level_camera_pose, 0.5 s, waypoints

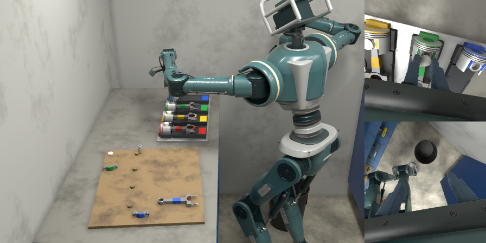R 508 842 2176, 0 100 1, 71 -1 71, 80. L -89 933 1946, 2 100 -1, 9 1 100, 20. Base. Camera 1025, -2 48 88, 100 4 0
R627711794500600501571499571080 L478733737502600499509501600020 B500500500

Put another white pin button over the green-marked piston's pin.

L478737737502600499509501600000
